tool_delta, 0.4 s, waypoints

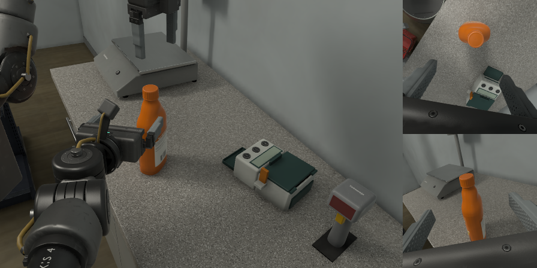R -122 406 562, 19 17 97, 98 -5 -18, 110. L -80 296 691, 0 100 0, 54 0 84, 94. Camera 668, 3 61 79, 100 -5 0

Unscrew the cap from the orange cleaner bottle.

R481494551499519506500 L517505494500500590497
